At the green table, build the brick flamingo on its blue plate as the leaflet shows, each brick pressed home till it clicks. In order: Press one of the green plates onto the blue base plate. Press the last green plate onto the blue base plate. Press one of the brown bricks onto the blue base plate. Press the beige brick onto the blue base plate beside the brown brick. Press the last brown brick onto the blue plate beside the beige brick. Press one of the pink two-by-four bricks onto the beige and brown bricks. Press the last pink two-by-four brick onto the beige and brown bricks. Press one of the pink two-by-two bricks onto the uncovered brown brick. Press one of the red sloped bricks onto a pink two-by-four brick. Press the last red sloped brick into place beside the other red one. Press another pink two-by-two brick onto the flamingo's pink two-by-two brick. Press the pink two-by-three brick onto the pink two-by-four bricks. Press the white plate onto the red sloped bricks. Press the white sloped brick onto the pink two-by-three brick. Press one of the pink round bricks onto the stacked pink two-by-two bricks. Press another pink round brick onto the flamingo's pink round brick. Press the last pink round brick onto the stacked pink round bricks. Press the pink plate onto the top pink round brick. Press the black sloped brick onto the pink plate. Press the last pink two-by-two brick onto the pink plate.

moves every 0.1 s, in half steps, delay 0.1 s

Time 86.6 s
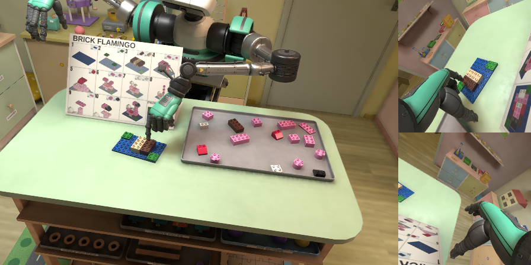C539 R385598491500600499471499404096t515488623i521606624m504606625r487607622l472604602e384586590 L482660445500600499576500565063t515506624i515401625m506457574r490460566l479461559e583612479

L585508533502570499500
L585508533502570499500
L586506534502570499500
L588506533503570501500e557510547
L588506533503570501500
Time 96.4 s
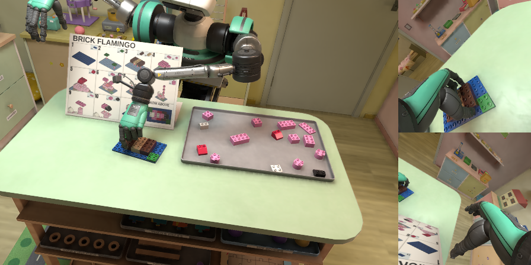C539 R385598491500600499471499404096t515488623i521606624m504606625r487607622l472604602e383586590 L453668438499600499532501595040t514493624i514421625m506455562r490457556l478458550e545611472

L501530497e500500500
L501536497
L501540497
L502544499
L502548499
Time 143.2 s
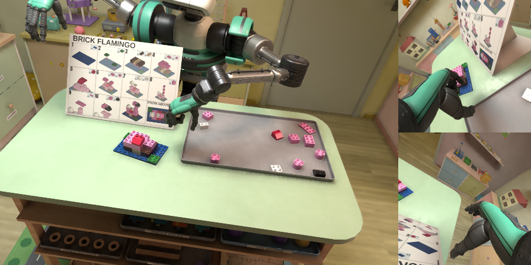C539 R385598491500600499471499404096t515488623i521606624m504606625r487607622l472604602e383586590 L502652442500600499600500490039t515490624i515417625m507457574r490460565l478461558e593617483

L629526532503472501500e610506593
L628528530502472499500
L628526530502472499500
L628528530502470499500
L628526530502470499500
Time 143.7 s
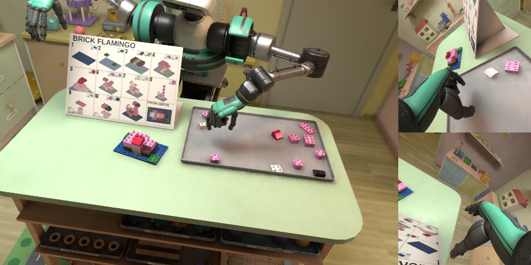C539 R385598490500600499471499404096t515488623i521606624m504606625r487607622l472604602e383586590 L535658451499600499599501516039t515490624i515417625m507457574r490460566l479461559e618619510

L628522530501472497500
L628516530502472499500e537504623
L625512529502472499500
L625508529502472499500
L621508530502474499500
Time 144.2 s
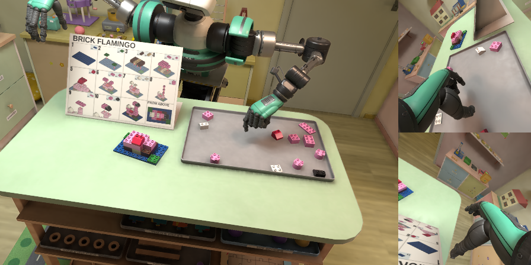C539 R385598490500600499471499404096t515488623i521606624m504606625r487607622l472604602e383586590 L568661459499600499591501541039t515490624i515417625m507457574r490460566l479461559e626620541

L598514523502478499500
L569524514502484499500
L535520507e497506525
L512510500
hold
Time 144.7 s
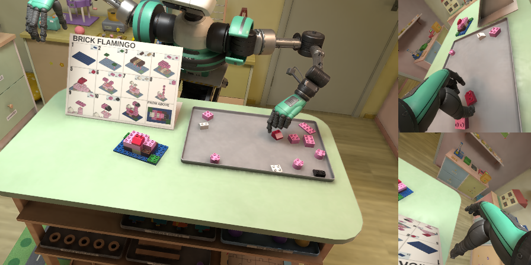C539 R385598490500600499471499404096t515488623i521606624m504606625r487607622l472604602e383586590 L584664463499600500586501551039t515490624i515417625m507457574r490460566l479461559e626620553

hold
hold
L501506495t500497500i500503500
L504510491t500495500i500505500
L504518491t500495500i500505500
L502524496t500496500i500505500
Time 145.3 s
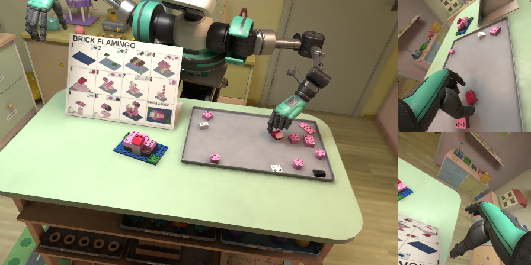C539 R385598490500600499471499404096t515488623i521606624m504606625r487607622l472604602e383586590 L584665462500600500586500551033t515486624i515420625m507457574r490460566l479461559e626620552

L499524498t500496500i500505500
L499520498i500505500
L499512498t500496500i500505500
Li500505500
Lt500496500i500505500
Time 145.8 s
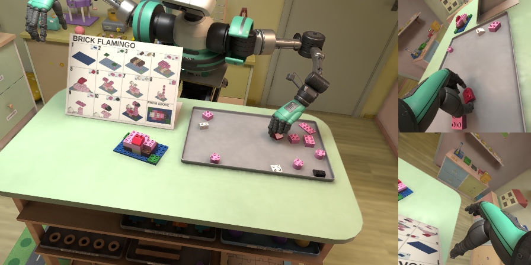C539 R385598490500600499471499404096t515488623i521606624m504606625r487607622l472604602e383586590 L584669462500600500586500551024t515481624i515428626m507457574r490460566l479461559e626620552

Lt500496500i500505500
Lt500496500i500506500
Lt500496500i500506500
Lt500496499i501506498
Lt501483496i503517494m500500498r500500497l500500498
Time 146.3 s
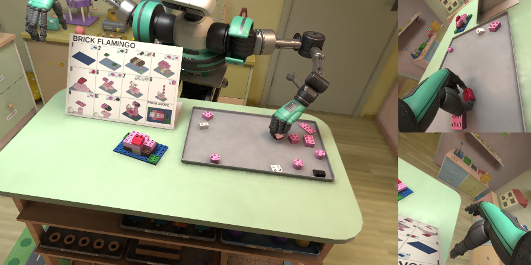C539 R385598490500600499471499404096t515488623i521606624m504606625r487607622l472604602e383586590 L584669462500600500586500551018t515477624i515434626m507457574r490460566l479461559e626620552

Lt503471491i505527489m500500497
Lt503468489i505529488m500500497r500500497l501500497
L499500498t504468489i501530487m500500497r500500497
L499480498t507469489m500500497r500500497l501499497
L493458497500496500500m500500497r500500497
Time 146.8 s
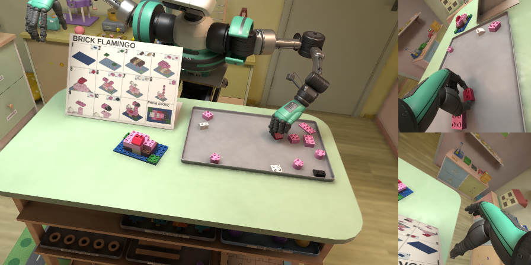C539 R385598490500600499471499404096t515488623i521606624m504606625r487607622l472604602e383586590 L584669462500600500586500551015t513475624i516435625m507456570r490460562l479461556e626620552

L457454491499476498500m500500497r500500497l500500498
L417464482499456498500i505530487m500500497l500500498e500492488
L389482476500442500500m500500497r500499497e501490467
L380494472500436500500
L377498474500434500500m500499498l500499499
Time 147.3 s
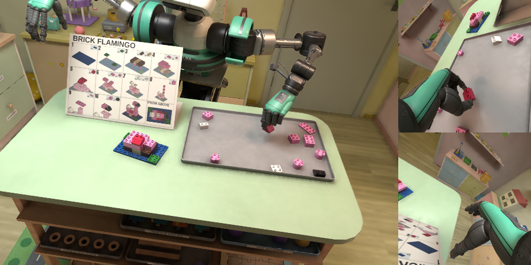C539 R385598491500600499471499404096t515488623i521606624m504606625r487607622l472604602e384586590 L567659459500600500566500575015t516475624i516435625m507456565r490459558l479460553e626617545

L377496474498434501500
L376490472497434502500m500499498r499499499l500499499
L375484471497432502500
L373482472498430501500e403518309
L372480470498430501500
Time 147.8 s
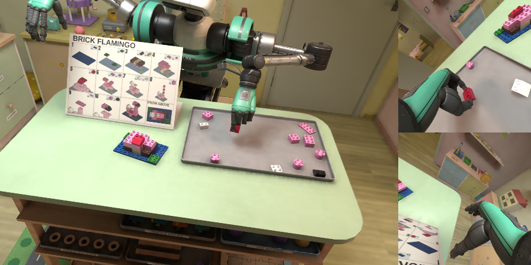C539 R385598490500600499471499404096t515488623i521606624m504606625r487607622l472604602e384586590 L536656453500600500514500599015t516475624i516435625m507455562r490458557l478459551e614620504

L372480470498430501500r500499499l500499500
L370482474500432500500e329480372
L371484475500432500500e320442408
L371486475499434498500e322416442
L371490475499434498500e322412472
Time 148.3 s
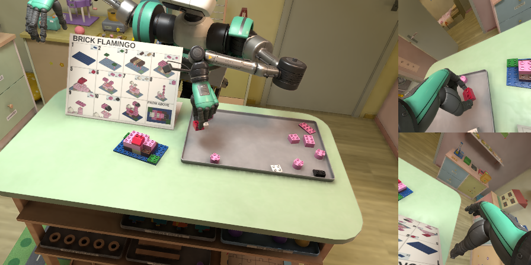C539 R385598490500600499471499404096t515488623i521606624m504606625r487607622l472604602e384586590 L503651446500600500454500589015t516475624i516435625m507455562r490457556l478458551e571612474

L372496474500434500500e319422498
L380498475500436500500e329436522
L389502476500442500500e335466537
L403504479498450501500e351496543
L421516485498460501500e375520545
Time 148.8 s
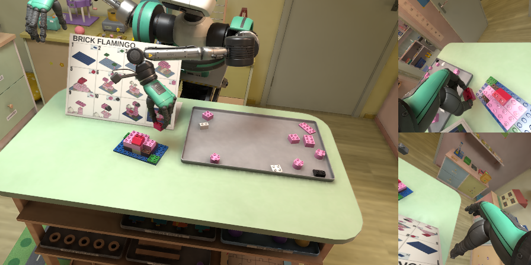C539 R385598490500600499471499404096t515488623i521606624m504606625r487607622l472604602e384586590 L473649440501600500414501551015t516475624i516435625m507455562r490457556l478458551e526600479

L443522488499470503500e407524540
L469514491
hold
L500502496500500500500
L501504497500500500500
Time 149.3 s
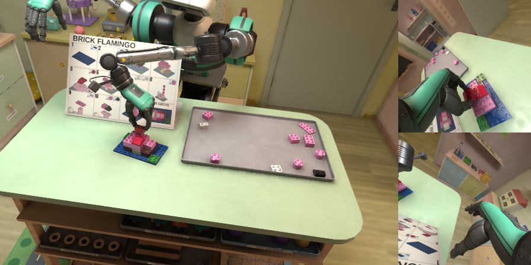C539 R385598490500600499471499404096t515488623i521606624m504606625r487607622l472604602e384586590 L463651438500600500406500535015t516475624i516435625m507455562r490457556l478458551e513604485

hold
hold
L500502496
hold
L501504497
L503506501
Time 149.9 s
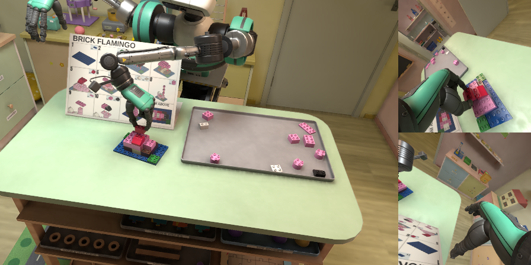C539 R385598490500600499471499404096t515488623i521606624m504606625r487607622l472604602e383586590 L463651438500600500406500535015t516475624i516435625m507455562r490457556l478458551e514604485

L504512502
L503524501
L501532497
L497528495
L497518495
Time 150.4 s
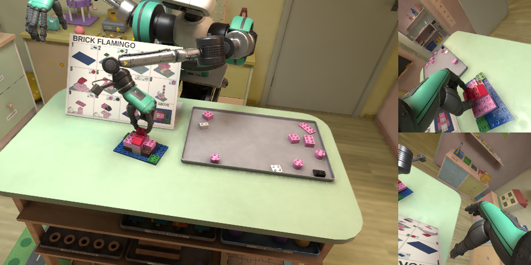C539 R385598490500600499471499404096t515488623i521606624m504606625r487607622l472604602e383586590 L464656438500600500406500535015t516475624i516435625m507455562r490457556l478458551e515606484

L498514497e502510496
L501512497e505514492
L501512497
hold
L498508497
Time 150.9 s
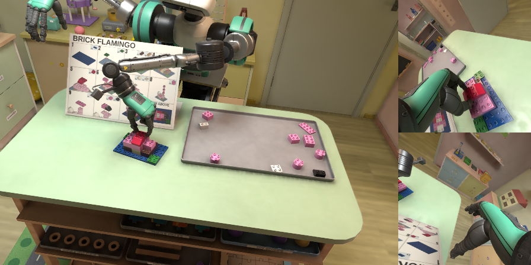C539 R385598491500600499471499404096t515488623i521606624m504606625r487607622l472604602e384586590 L464658438500600500406500535015t516475624i516435625m507455562r490457556l478458551e515609483

hold
hold
L498514497
L499520498
L499526498
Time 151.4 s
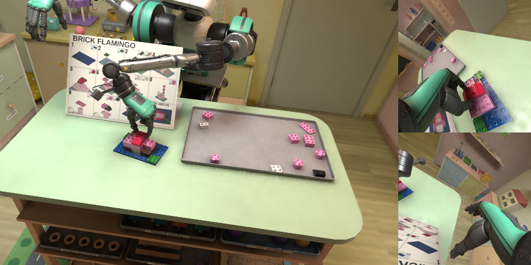C539 R385598491500600499471499404096t515488623i521606624m504606625r487607622l472604602e383586590 L464659438500600500406500535015t516475624i516435625m507455562r490457556l478458551e515609483

L500528496
hold
Lt502470489
hold
hold
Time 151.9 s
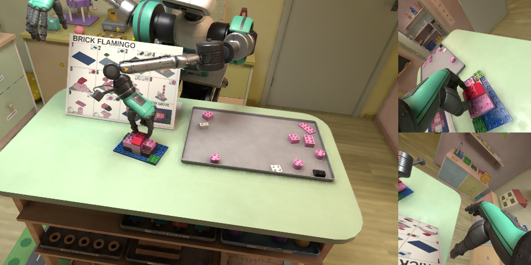C539 R385598491500600499471499404096t515488623i521606624m504606625r487607622l472604602e383586590 L464659438500600499406500535015t516475624i516435625m507455562r490457556l478458551e515610483

L498512497t502477493i504523491
L498502497t501492498i501508498
L498502497t500501500i499500500
L498502497i499499500
L499502498t500501500i500499500
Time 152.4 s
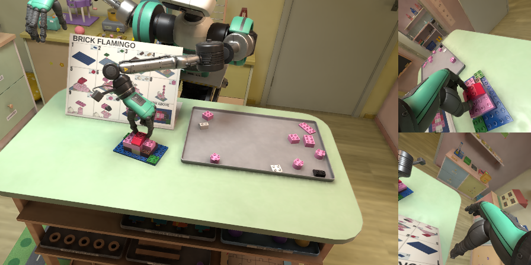C539 R385598490500600499471499404096t515488623i521606624m504606625r487607622l472604602e384586590 L464659438500600500406500535019t516478624i516433626m507455562r490457556l478458551e515610483

L499498498t500501500i500498500
L499480498t500505500i500494500m500501502r500501501l500501501
L505460497500502500500t500510500i500488500m500501506r500503503l500500503
L534462503500514500500t499511501i499486500m500501508r500502506l500501504e556438485
L569474505500524500500m500501507r500501504l501503504e603422473
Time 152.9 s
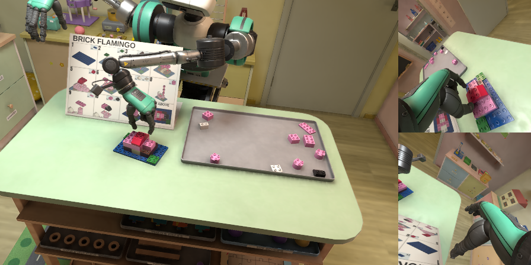C539 R385598491500600499471499404096t515488623i521606624m504606625r487607622l472604602e384586590 L466652438500600499408500538033t515487624i516421626m507456568r490460559l478459554e519603482

Re499502503 L600488510500532500500t500503500m499500505r500500503l501502504e631414477
L616498514502536499500m499500503r500500502l501501503e646420491
L625502518502540499500m500500502r500500502e652432504
L628510518502540499500r500500502l500500502e656452515
L628514518502536499500r500500502
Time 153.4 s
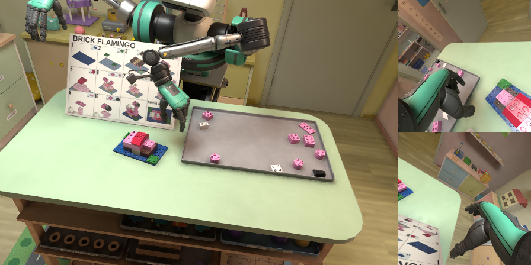C539 R385598490500600499471499404096t515488623i521606624m504606625r487607622l472604602e383587590 L495651442500600499425500566038t515490624i515417626m506457574r490460564l479461558e556586480

L627516517502534499500r500500502
L629520516502532499500
L626522515502532499500
L625524518502530499500
L625524518502526499500e645586581
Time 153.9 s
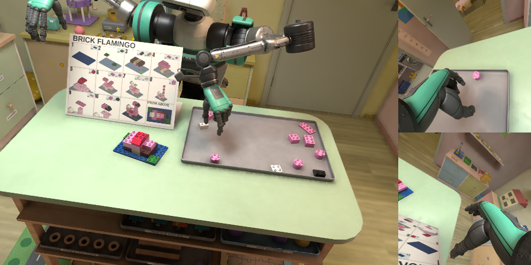C539 R385598490500600499471499404096t515488623i521606624m504606625r487607622l472604602e383586590 L528655447499600500447500585038t515490624i515417626m507457574r490460566l478461559e595593491

L625524518502524499500e636612598
L629524516501522497500e617624616
L629520516499520498500
L629520516501518497500
L629516516502518499500
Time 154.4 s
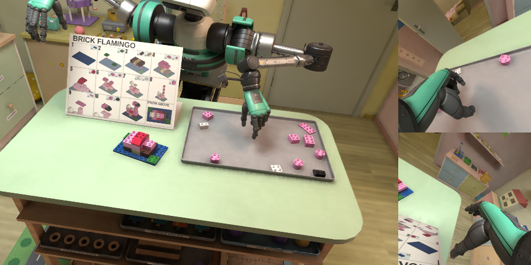C539 R385598490500600499471499404096t515488623i521606624m504606625r487607622l472604602e383587590 L561660452500600500465500594038t515490624i515417626m507457574r490460566l478461559e623623522

L630512517502516499500
L628508518502514499500
L625506518501512497500e484568605
L609510514501510497500e481552581
L582520509e483536557
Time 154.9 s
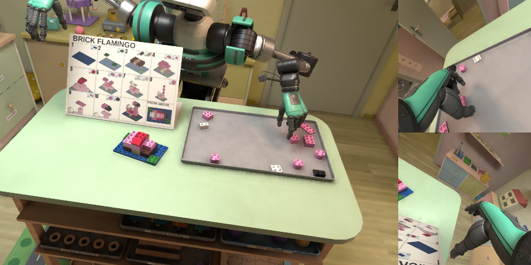C539 R385598491500600499471499404096t515488623i521606624m504606625r487607622l472604602e383587590 L592661457500600500477500597038t515490624i515417626m507457574r490460566l478461559e622643552

L550524505500504500500
L522516501
hold
L499502498
hold
hold
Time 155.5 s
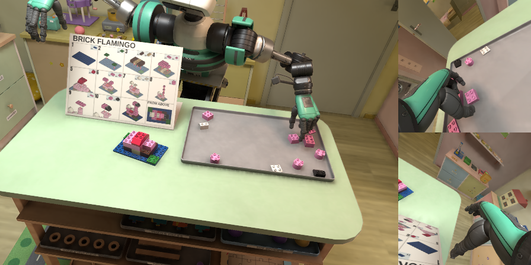C539 R385598490500600499471499404096t515488623i521606624m504606625r487607622l472604602e383586590 L599664458500600500479500598038t515490624i515417626m507457574r490460566l478461559e621646556

L499506498t500495500i500505500
L499510498
L501522497t500495500i500505500
L501530497t500496500i500505500
L499528498i500505500
L499522498t500497500i500505500
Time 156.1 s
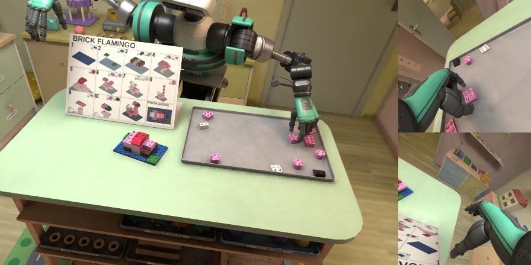C539 R385598490500600499471499404096t515488623i521606624m504606625r487607622l472604602e383587590 L599668457500600500479500598028t515483624i515424626m507457574r490460566l478461559e621646558

Lt500496500i500506500
Lt500496500i500506500
Lt500496500i500506500
Lt500496500i500506500
Lt499496500i500506500
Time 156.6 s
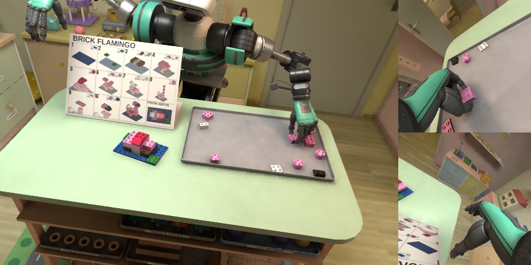C539 R385598490500600499471499404096t515488623i521606624m504606625r487607622l472604602e383587590 L599670458500600500479500598019t515478624i515433626m507457574r490460566l478461559e620646558

Lt500499500i500503499
Lt501488497i502513496m500500499r500500499l501500499
Lt502475493i504524491m500500497r500500497l501500497
Lt503467488i505530486
Lm500500497r500500497l501500497
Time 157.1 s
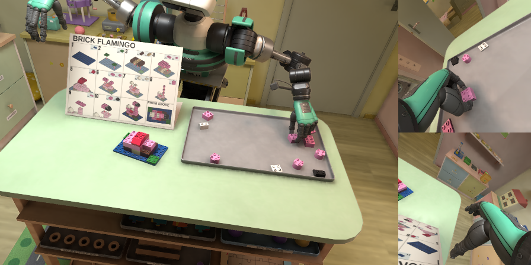C539 R385598490500600499471499404096t515488623i521606624m504606625r487607622l472604602e383587590 L599670457500600500479500598015t515476624i515436625m507457572r490460564l479461557e620646558

L499500498i505531486m500500497r500500497
L499480498t504468489m500500497l501499498e499502491
L493460497502502499500t505468489m500500497r500500497l500500498e504498479
L462454491502506499500e510488463
L424462483500510500500m500500497r500499497l500500498e515474447
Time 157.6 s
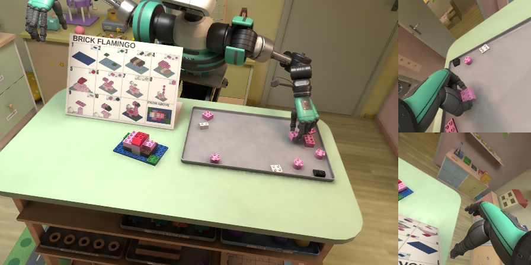C539 R385598490500600499471499404096t515488623i521606624m504606625r487607622l472604602e383586590 L598664457500600500480500598015t515476624i515436625m507457567r490460559l479460554e622645554

L394478475500512500500e518462433
L381494474500514500500e514458423
L375500475500516500500i506530487m500499498r500499499l500499499e508450413
L374498473500516500500
L374494473501516502500
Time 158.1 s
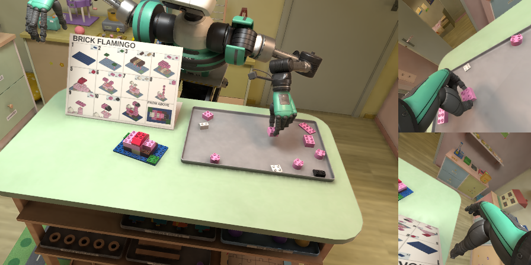C539 R385598490500600499471499404096t515488623i521606624m504606625r487607622l472604602e383586590 L570659452501600500492500600015t516476624i515436625m507456564r490459557l479460552e625632533

L377490474499516503500m500499499r499499499l500499499
L377488474499514503500
L377486474501514502500
L376484472501516502500
L376484472498516501500e427420414
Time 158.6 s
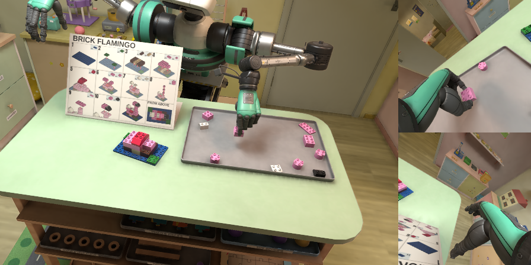C539 R385598490500600499471499404096t515488623i521606624m504606625r487607622l472604602e383586590 L538655445501600500505500600016t516476624i515436625m507455562r490458556l478458551e614609505

L377484474498516501500e418428423
L377484474499516503500e412440432
L377486474501516502500e407450439
L376488472501514502500
L376492472499514503500
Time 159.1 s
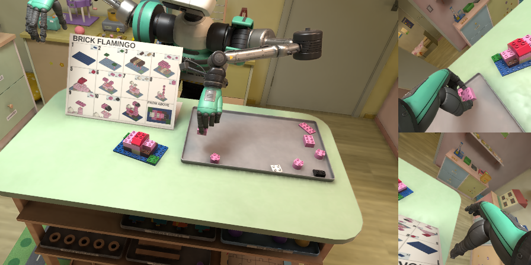C539 R385598490500600499471499404096t515488623i521606624m504606625r487607622l472604602e383586590 L507651439501600500518499598016t516476624i515436625m507455562r490458556l478458551e589594487

L376496472499516503500
L378500473499516503500e399484468
L384502474498514501500
L405508478498512501500
L431516483499508503500
